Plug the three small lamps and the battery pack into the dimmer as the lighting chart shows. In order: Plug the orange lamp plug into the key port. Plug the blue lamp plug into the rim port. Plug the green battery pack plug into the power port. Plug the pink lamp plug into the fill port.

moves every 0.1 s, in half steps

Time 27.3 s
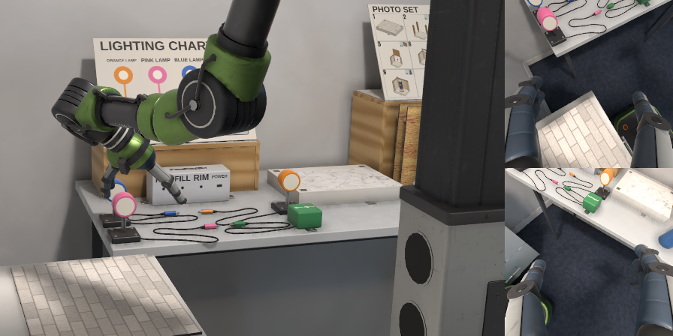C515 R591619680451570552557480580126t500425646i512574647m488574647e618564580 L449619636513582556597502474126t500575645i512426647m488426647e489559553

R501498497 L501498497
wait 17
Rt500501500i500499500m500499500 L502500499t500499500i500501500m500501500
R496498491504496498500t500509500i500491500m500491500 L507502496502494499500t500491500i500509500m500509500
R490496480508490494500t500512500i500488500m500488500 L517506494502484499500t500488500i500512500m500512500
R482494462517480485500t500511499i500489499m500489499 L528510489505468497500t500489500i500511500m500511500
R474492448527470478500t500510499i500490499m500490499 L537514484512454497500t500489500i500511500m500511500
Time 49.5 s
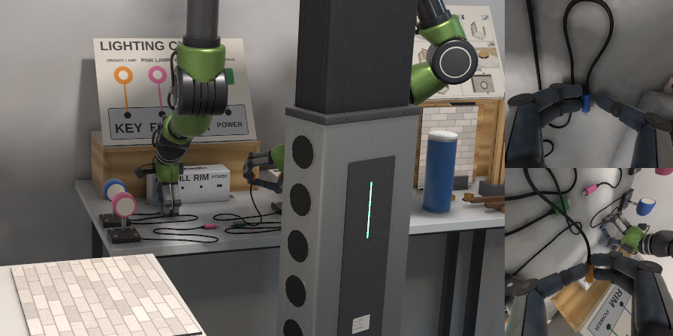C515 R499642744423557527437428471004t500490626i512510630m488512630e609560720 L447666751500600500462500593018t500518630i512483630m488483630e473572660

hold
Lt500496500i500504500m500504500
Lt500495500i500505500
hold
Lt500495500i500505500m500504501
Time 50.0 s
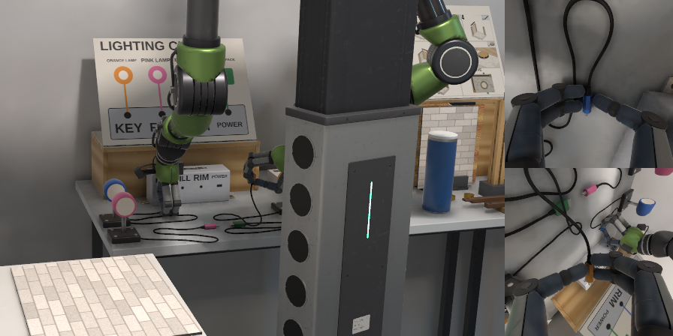C515 R499642744423557527437428471004t500490626i512510630m488512630e609560720 L447666751500600500462500593011t500514629i512486630m488485630e473572660

Lt500496500i500505500m500504501
Lt500501500i500499500m500504501
Lt500493496i500505497m500505498
Lt500486491i500511494m500510495
Lt500481486i500515492m500514493
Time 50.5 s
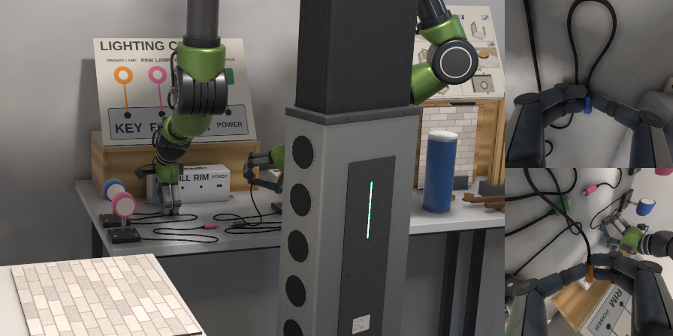C515 R499641744423557527437428471004t500490626i512510630m488512630e609560720 L447667751500600500462500593005t500510628i512489630m488487629e473572660

hold
Lt500484488
Lm500514493
hold
hold
L499496498
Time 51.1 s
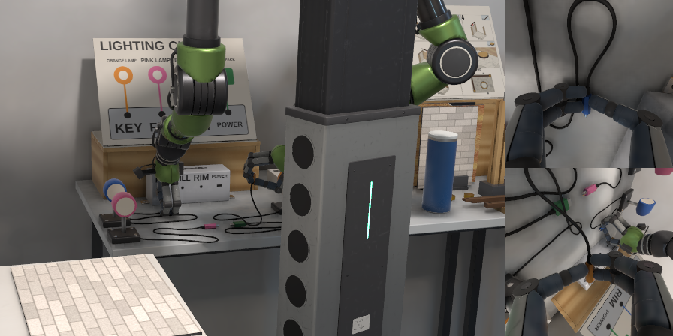C515 R499641744423557527437428471004t500490626i512510630m488512630e609560720 L447667751500600500462500593003t500508627i512489629m488487629e473572660

L499484498500498500500
L502462495500490500500
L508442489500478500500
L521432474499460498500
L533434462499446498500t500487491
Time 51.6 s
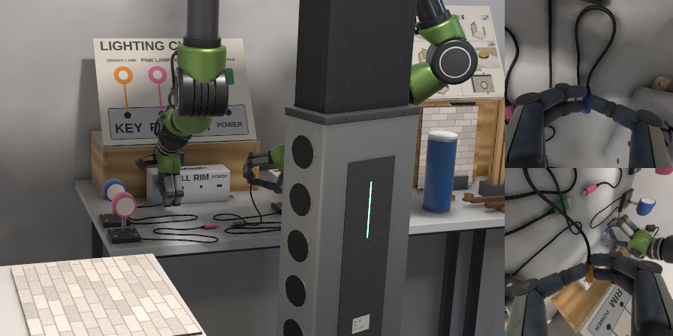C515 R499642744423557527437428471004t500490626i512510630m488512630e609560720 L448659750501600500452500588002t500507626i512489630m488487630e474572655

L543442452496434497500
L553450454497424499500
L563458469497418499500t500486490
R499500498 L569468491497416499500
L567482523496414497500
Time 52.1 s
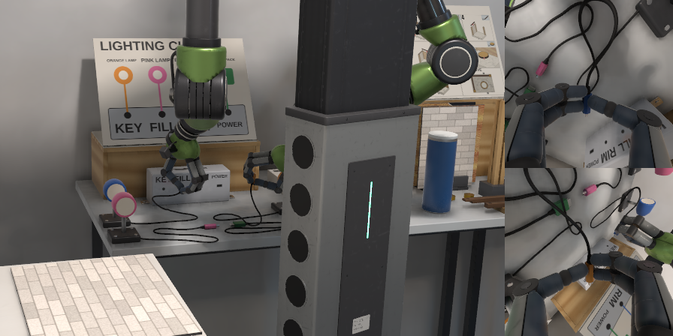C515 R499641744423557527437428471004t500490626i512510630m488512630e609560720 L460649742502600499414502552002t500507626i512489630m488487630e474572650

L561496548496414497500
L551512568494414496500
L540520581492416497500
L530526583494424496500
L521528579495436498500
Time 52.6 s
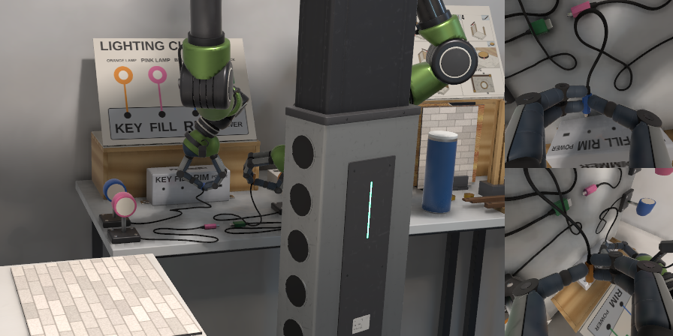C515 R499642744423557527437428471004t500490626i512510630m488512630e609560721 L470651755505600498400505493002t500507626i512489630m488487630e476570675

L508528563496452500500
L501526548497468499500
L496518529
L496512515500492500500
L496506506
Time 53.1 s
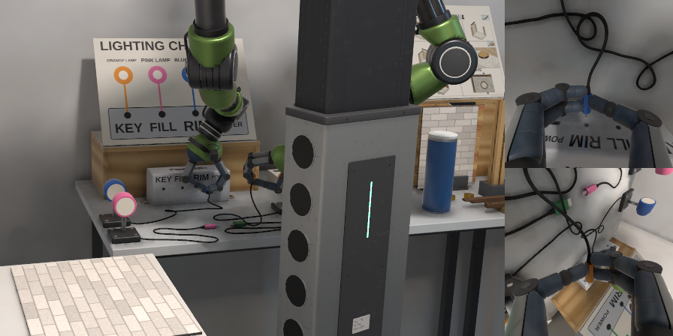C515 R499642744423557527437428471004t500490626i512510630m488512630e609560721 L471656765506600497405505470002t500507626i512489630m488487630e477564693

L497504504
L499502503
hold
L500500500
hold
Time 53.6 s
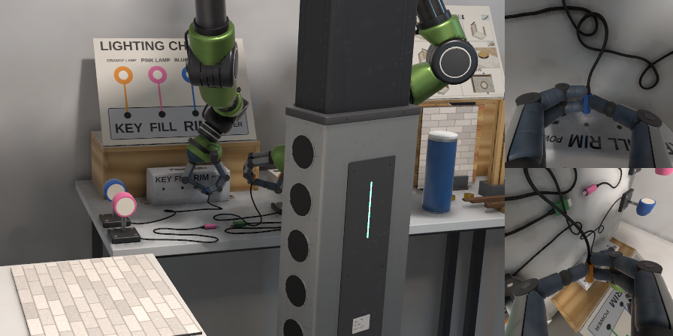C515 R499642744423557527437428471004t500490626i512510630m488512630e609560721 L471657766506600497405505469002t500507626i512489630m488487630e477564695

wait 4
L500498496
hold
hold
hold
L496498502499500498500
L495496507496500497500
